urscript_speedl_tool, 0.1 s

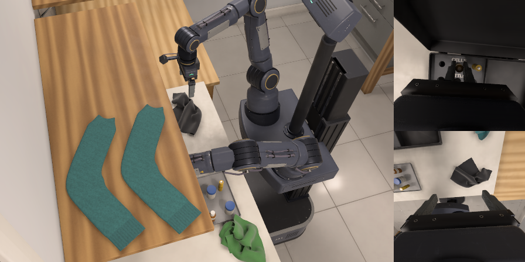R -2 1179 1049, 0 100 0, -30 0 95, 110. L -202 1376 620, -38 92 -12, -30 0 95, 17. Base. Camera 1466, 3 82 57, 100 -3 0

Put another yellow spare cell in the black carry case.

speedl(in_tool([0.000, 0.000, 0.000, 0.00, 0.00, 0.00]), a=5) # right
rq_move(0) # right
speedl(in_tool([-0.005, -0.001, 0.013, 0.00, 0.00, 0.00]), a=5) # left
rq_move(255) # left
set_base([0.000, 0.000, 0.00])
